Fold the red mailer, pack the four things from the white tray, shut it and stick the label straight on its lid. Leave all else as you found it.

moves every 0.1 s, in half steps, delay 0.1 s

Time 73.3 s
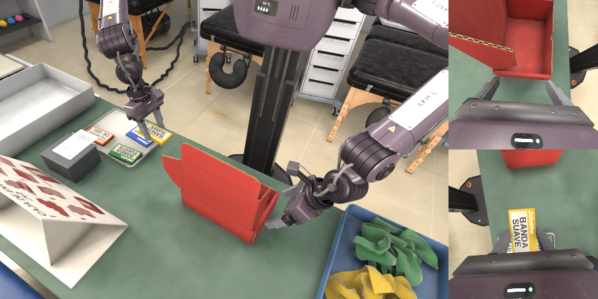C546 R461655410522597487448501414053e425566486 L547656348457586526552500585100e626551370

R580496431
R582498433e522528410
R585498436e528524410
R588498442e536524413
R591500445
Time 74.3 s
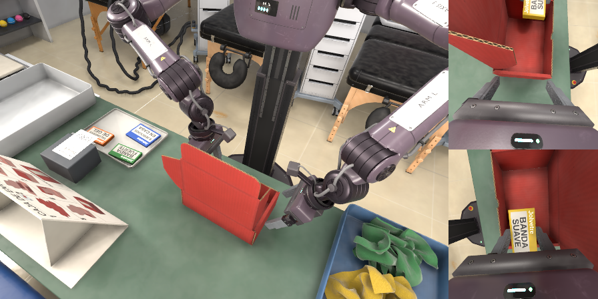C546 R509655375522597488448501414053e448579440 L547656348457586526552500585100e626551370

R549564465
R524586482
R505594497
R497574503e518522502
R496544505
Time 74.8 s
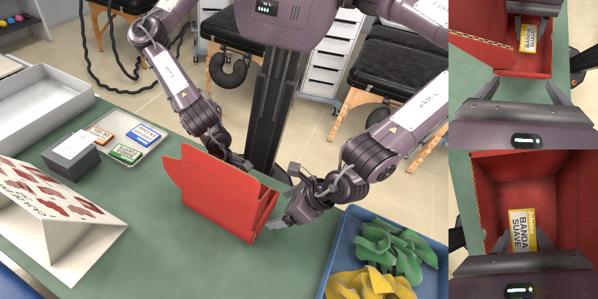C546 R516676369522597487448501414053e459587436 L547656348457586526552500585100e626551370

R497518503
hold
hold
hold
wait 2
R499500504498500499514
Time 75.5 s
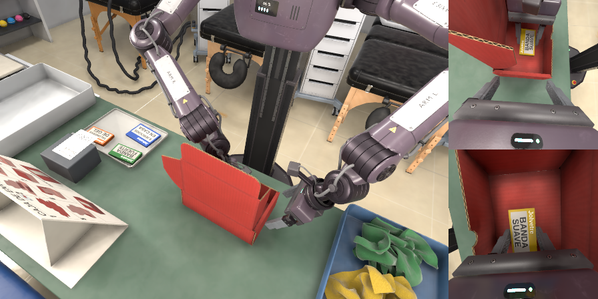C546 R516679369522597487448500414053e459587436 L547656348457586526552500585100e626551370

R499500504498500499508
R499500504500500500500
hold
hold
hold
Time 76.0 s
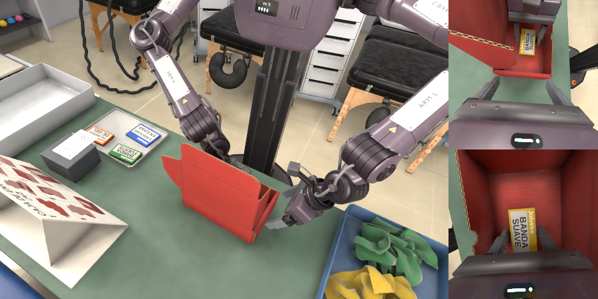C546 R516679370522597487448500414061e459588436 L547656348457586526552500585100e626551370

R499472502
R499428502
R491400508
R479396519
R458420535
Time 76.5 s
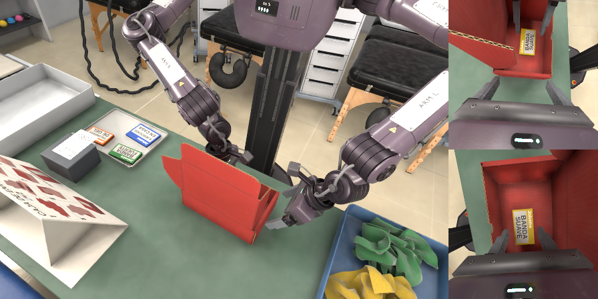C546 R514660371522597486448500415061e452581437 L547656348457586526552500585100e626551370

R429458551
R410486560e435480566
R404496560
R406498559
R408500559
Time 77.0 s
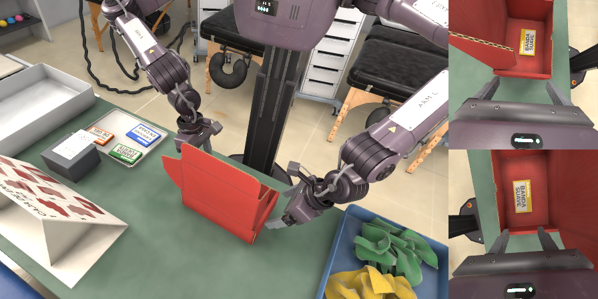C546 R491655386522597486448500414061e436576456 L547656348457586526552500585100e626551370

R406500559
R405500556
R404502552500498500497
R403502549500496500500
R402502547500496500490
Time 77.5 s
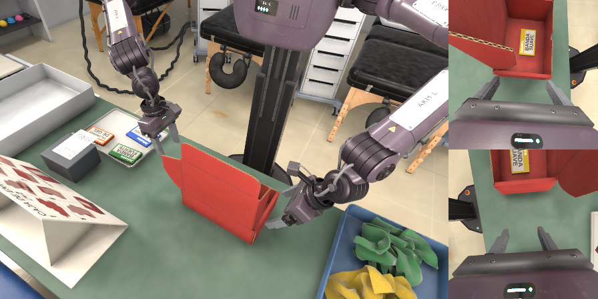C546 R465655401523597487450500414058e427569478 L547656348457586526552500585100e626551370

R402504545500496500496
R402502545500496500500
R402502545500496500500
R402502547500496500496e495476528
R402502547500496500500
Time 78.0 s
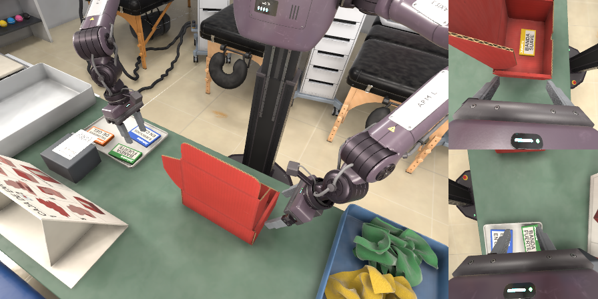C546 R437656413524596488453500412054e425562491 L547656348457586526552500585100e626551370

R400502544499496502490
R404502545501496503500
R403504547502496501496
R403508547500496500500
R415518545
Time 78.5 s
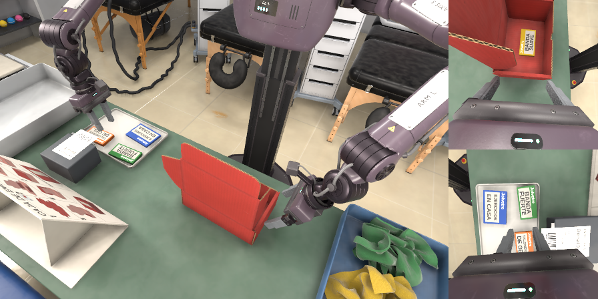C546 R409658426524596489457500410040e425560494 L547656348457586526552500585100e626551370

R429530539
R451532531
R469522520
R484512510
hold
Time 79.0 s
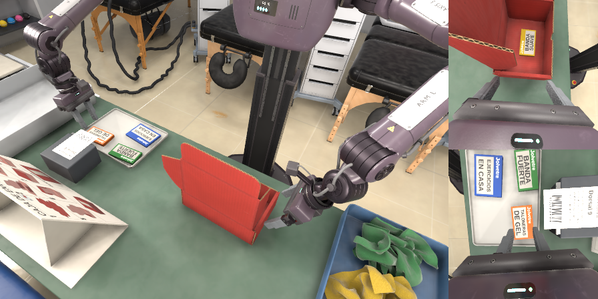C546 R396665433524596489457500410040e425563490 L546656348457587526552500585100e626551370

R503498503
hold
hold
R502514501
R504530501
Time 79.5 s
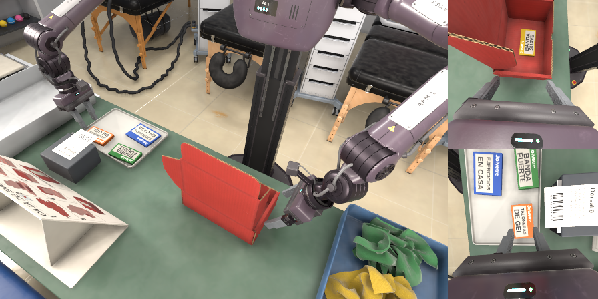C546 R396666433524597489457500410040e425564489 L547656349457586526552500585100e626551370

R505536504
R501534503
R504532501
R504528501
R505516506
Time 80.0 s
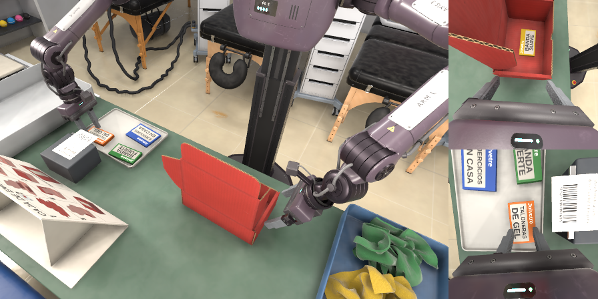C546 R396676433524596489457500410040e426569485 L546656348457586526552500585100e626551370

R507504513
R508504515
R508502515
R507496513
R504490508500500500530
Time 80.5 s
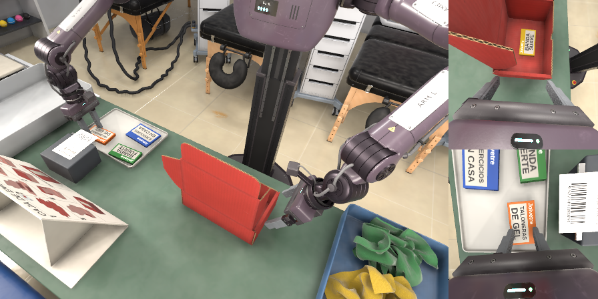C546 R397676436524597489457500410040e426568488 L547656348457586526552500585100e626551370

R502488501
hold
hold
hold
hold
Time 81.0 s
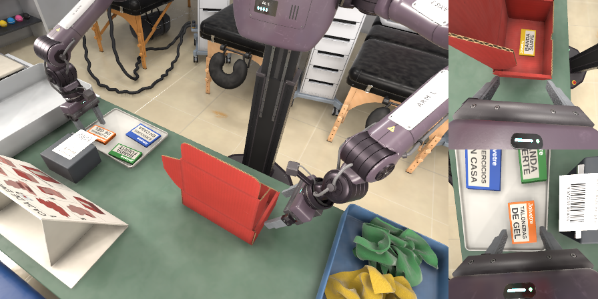C546 R397675436524597489457500410070e426567489 L546656348457586526552500585100e626551370

R504500501
R504514501
R504524501
R504516501
R502504501
hold
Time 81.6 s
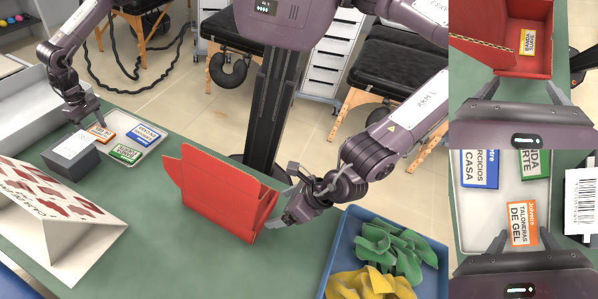C546 R397679436524596489457500410070e426569487 L546656348457586526552500585100e626551370

R501498503500498500476
hold
hold
R504496501
hold
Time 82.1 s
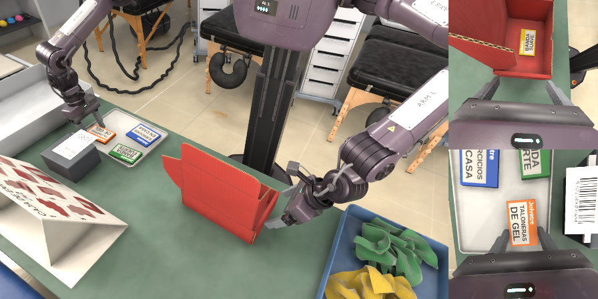C546 R397679436524596489458500409057e426570486 L546656348457586526552500585100e626551370

hold
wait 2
R502490501
R502454501
R504422501
R505440504
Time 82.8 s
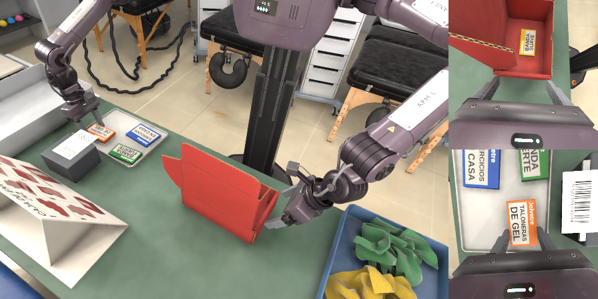C546 R397675435524597489458500409057e426567488 L546656348457586526552500585100e626551370

hold
hold
hold
hold
hold
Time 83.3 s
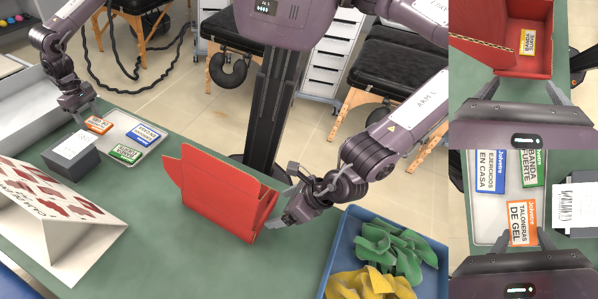C546 R397668436524596489458500409057e425564492 L546656348457586526552500585100e626551370

R504494501
R504494501
hold
hold
R528462486
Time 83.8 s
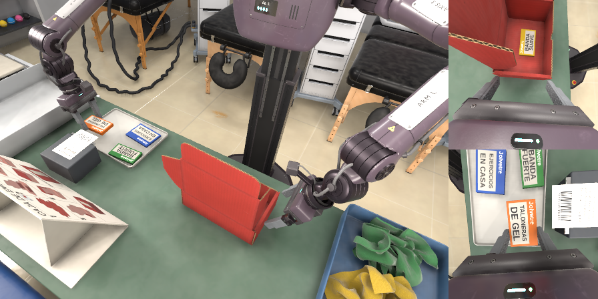C546 R397667436524596489458500409057e425564492 L546656348457586526552500585100e626551370

R553432471
R574436465502502501500
R588458460500504500500e498484508
R593480458500504500500
R593494456500504500500
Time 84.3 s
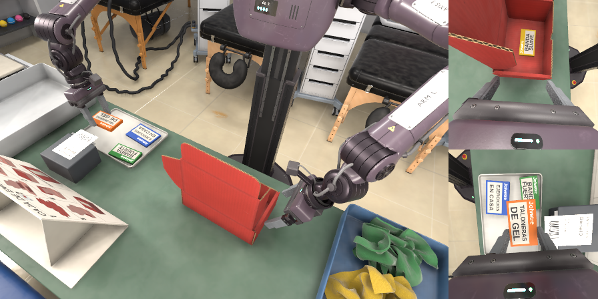C546 R414655427523597489456500410057e425558497 L547656349457586526552500585100e626551370

R597500457501504498500
R597498457499504497500
R597496457498504499500
R597498457500504500500
R597498457500504500500
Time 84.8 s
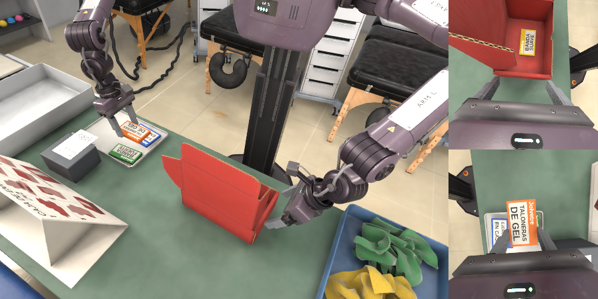C546 R441655414523597488452500412057e425563491 L546656348457586526552500585100e626551370

R597498457500504500500
R595498457500504500500e506520441
R595498457500504500500e510522436
R593498456
R595500457500502500500
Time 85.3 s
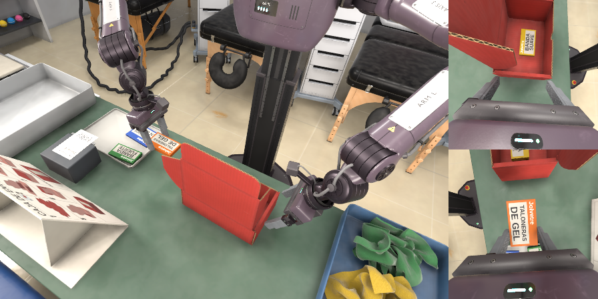C546 R467655401522597487449500414057e427570475 L547656348457586526552500585100e626551370

R593498452498502499500
R590498447
R590498447
R590498448
R590498448
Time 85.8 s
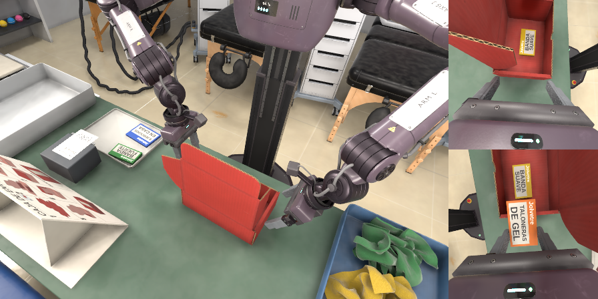C546 R490655388522597487448500415057e434576458 L547656348457586526552500585100e626551370

R585502449e557508419
R573524454
R556550461
R532578479
R511590493
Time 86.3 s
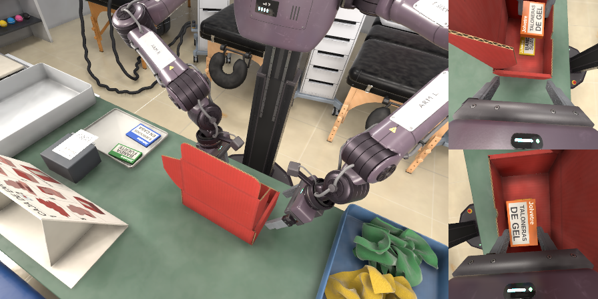C546 R512663373522597487448500415057e451583439 L547656348457586526552500585100e626551370

R499572502
R496542505
R496518505
hold
hold
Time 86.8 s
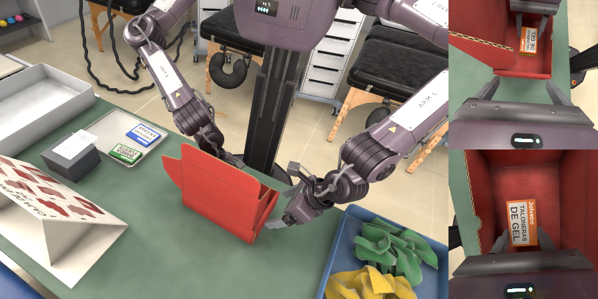C546 R512676373522596486448500415057e454587439 L547656348457586526552500585100e626551370

hold
hold
R497500503
R495502503
R493502502
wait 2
R497502503
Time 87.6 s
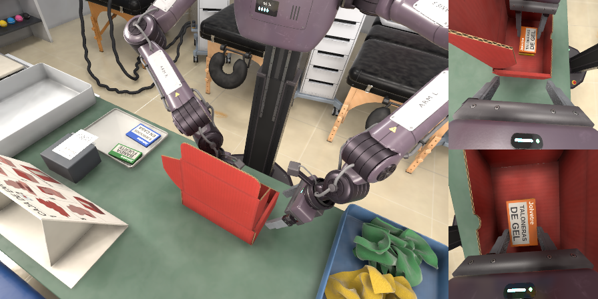C546 R512676373523596486448500415057e454587440 L547656348457586526552500585100e626551370

R497502503502500501515
R497502503502500501509
hold
hold
hold
hold
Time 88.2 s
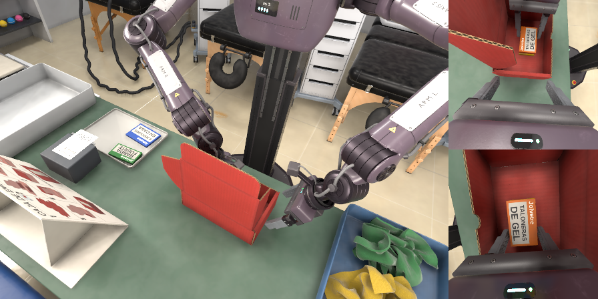C546 R512677373522597487448501415066e454587439 L547656348457586526552500585100e626551370

R499488504
R499448504
R494410505
R482402517
R465418533e455462522
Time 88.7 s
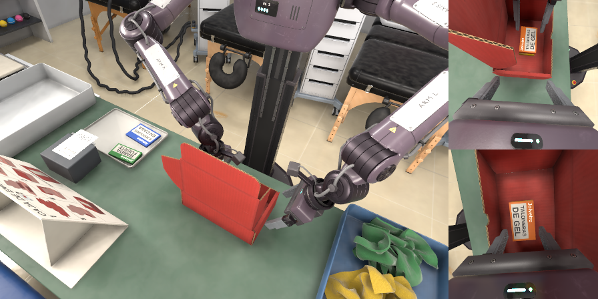C546 R511664373522597487448500415066e449582441 L547656348457586526552500585100e626551370

R439450546500500500500
R418480554
R411496558
R411500558
R411500558
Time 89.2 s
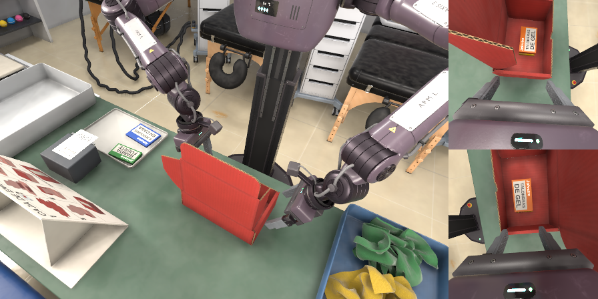C546 R491655386522597487448500415066e434576459 L547656348457586526552500585100e626551370

R412498558500500500497
R417500564
R422504570500502500489
R428504576
R434504582500502500487
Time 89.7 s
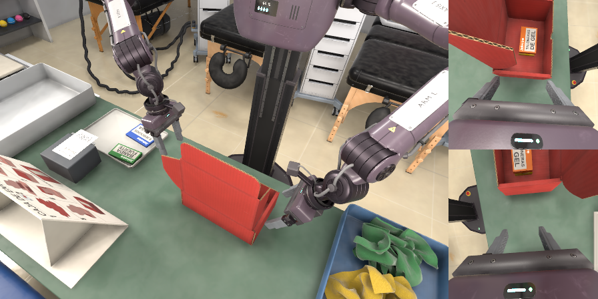C546 R468655404522597486447500415055e426568483 L547656348457586526552500585100e626551370

R438506583500504500500
R438508583500504500492
R436510583500504500500
R438516577
R442528559
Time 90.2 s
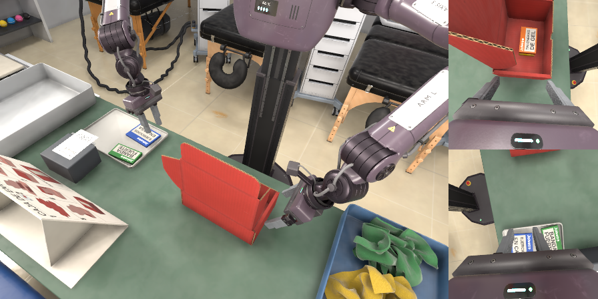C546 R452657425522597486445500417040e426559502 L547656348457586526552500585100e626551370

R449534541
R464528527
R478516516
R491506508
hold
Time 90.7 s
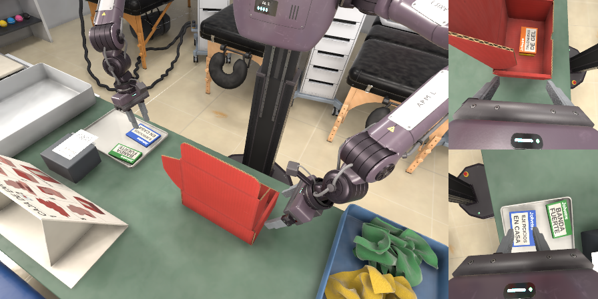C546 R440665436522597486445500417040e427555508 L546656348457586526552500585100e626551370

hold
hold
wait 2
R504498499
R507498498
hold
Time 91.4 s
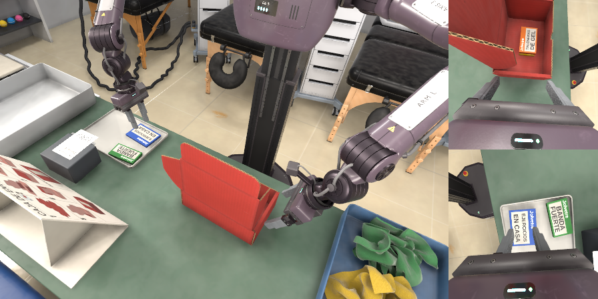C546 R440665436522597486444500417040e427555508 L547656348457586526552500585100e626551370

hold
hold
R502516501500502500500
R502534501
R502540501
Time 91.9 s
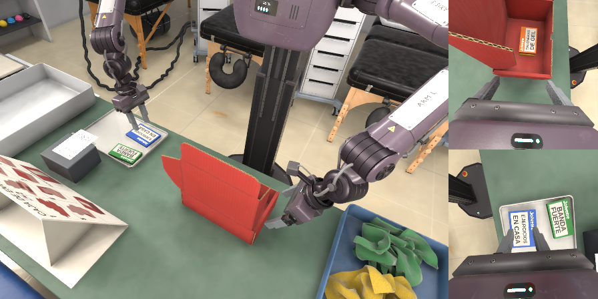C546 R440669435522597486444500417040e427558506 L547656348457586526552500585100e626551370

R502540501
R504536501
R502528501
R497516497e497508482
R495504494
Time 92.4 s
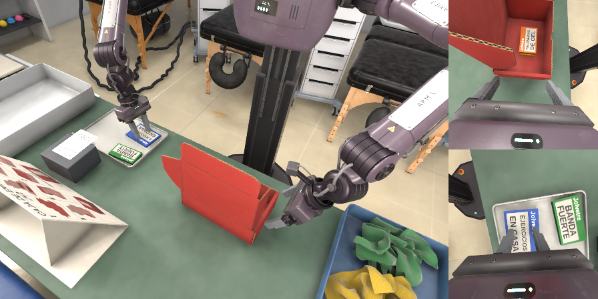C546 R440677435522597486444500417040e426561502 L547656349457586526552500585100e626551370

R493504489
R493502489
R496496492
R499488497500500500540
R501484503500500500540
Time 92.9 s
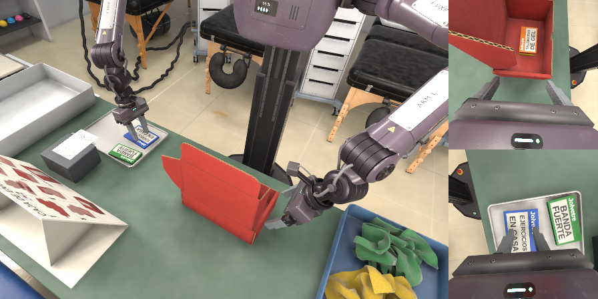C546 R439676433522597486444500417040e426562501 L546656348457586526552500585100e626551370

R503486503500500500540
R503492503500500500540
R502496501500500500540
R502498501500500500539
R502502501
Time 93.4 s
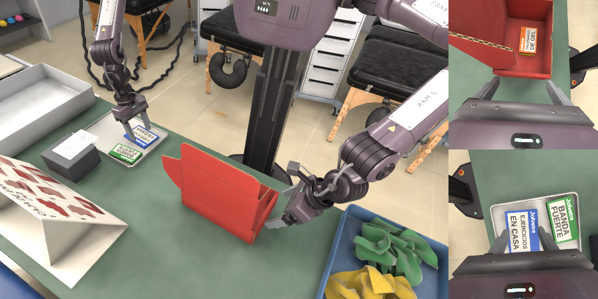C546 R439674433522597486444501417069e426561502 L547656348457586526552500585100e626551370

R501514503
R501524503
R502518501
hold
hold
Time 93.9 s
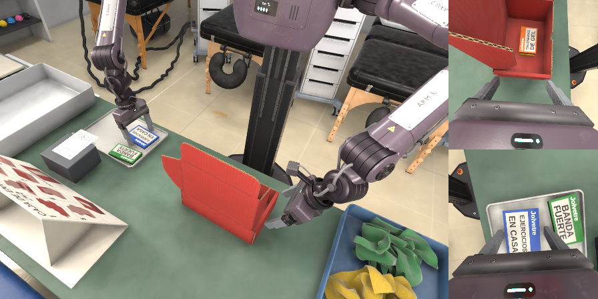C546 R439678433522597486444501417087e426563500 L546656348457586526552500585100e626551370

R501498503499500502476
hold
hold
hold
hold
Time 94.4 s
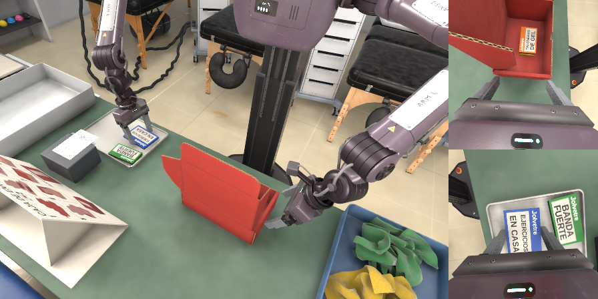C546 R439678433521597486444500417074e426563501 L547656348457586526552500585100e626551370

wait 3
R502490501
R502454501
R502422501
R503442503
hold
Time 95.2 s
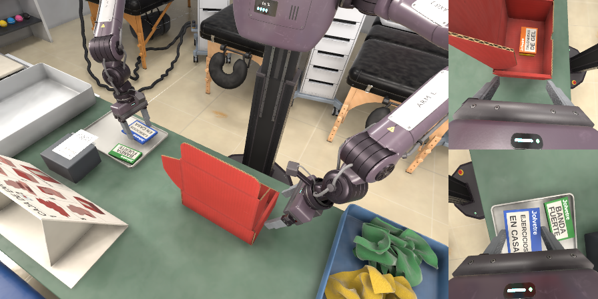C546 R439668433521597485444500417074e426557505 L546656348457586526552500585100e626551370

R502498501
hold
hold
hold
hold
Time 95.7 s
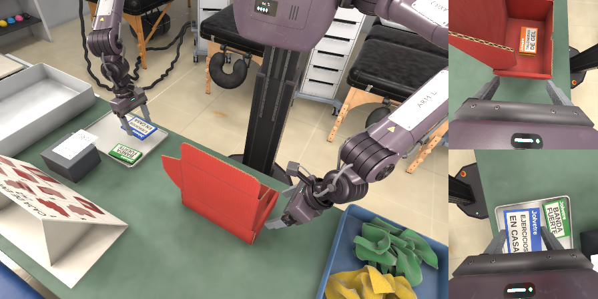C546 R439667433521597486444500417074e426558505 L546656348457586526552500585100e626551370

R501498504
hold
hold
R502500501
hold
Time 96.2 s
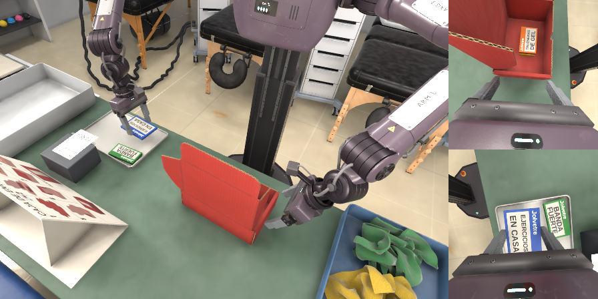C546 R439667433521597486444500417074e426557505 L547656348457586526552500585100e626551370

R515480492
R538444478
R558432462
R569450446500498500500
R575472433
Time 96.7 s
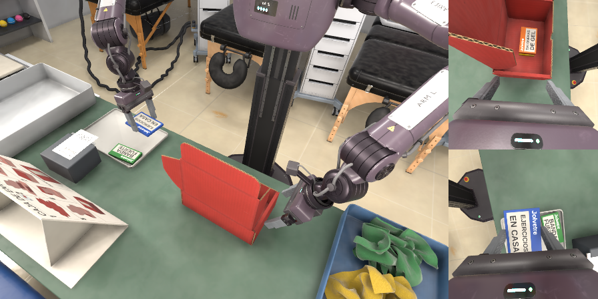C546 R450656425521597485444500417074e426558502 L547656349457586526552500585100e626551370

R574488425500496500500
R573498422500496500500
R572498424500498500500e508540406
R575498427500496500500e513532404
R575498427
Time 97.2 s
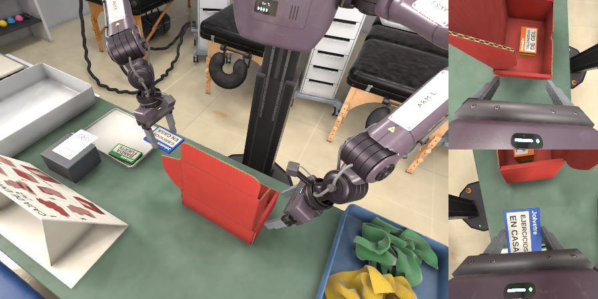C546 R470655403522597487447500415074e427569479 L546656348457586526552500585100e626551370

R580498431
R585498436
R589498444
R590498447
R590498447
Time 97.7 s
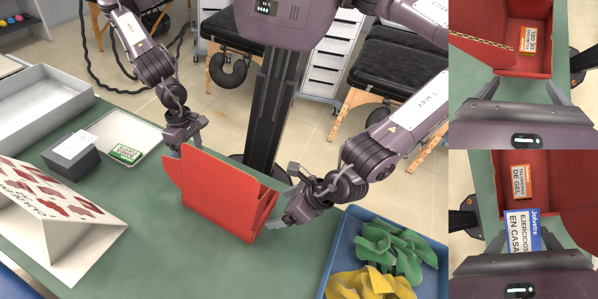C546 R493655385522597487447500415074e437577455 L547656348457586526552500585100e626551370

R590498447
R586506447e562508423
R576522446
R554546454498498499500
R525578472
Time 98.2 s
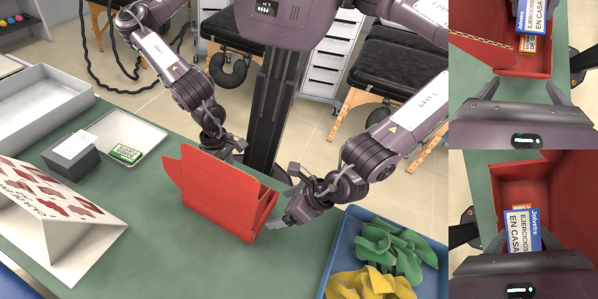C546 R514661370522597487448501415074e453581436 L547656348457586526552500585100e626551370

R504582489
R496556501
R496528505
hold
R499504504
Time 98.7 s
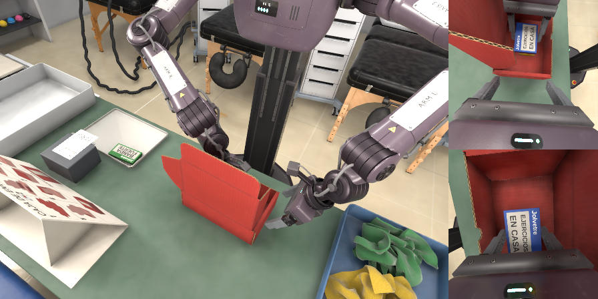C546 R515673368522597487448500415074e457586435 L547656348457586526552500585100e626551370

hold
hold
R499504504500500500514
R499504504500500500509
hold
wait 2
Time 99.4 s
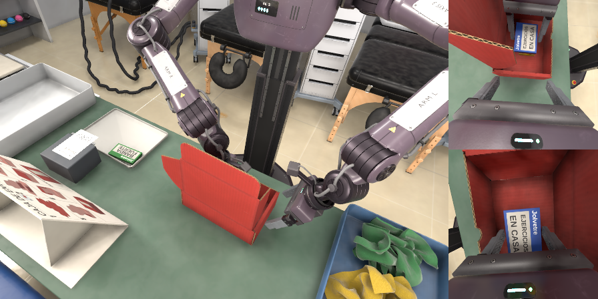C546 R515674368522597487448500415083e458586435 L547656348457586526552500585100e626551370

hold
R496474505
R496432507
R486410517
R472418537
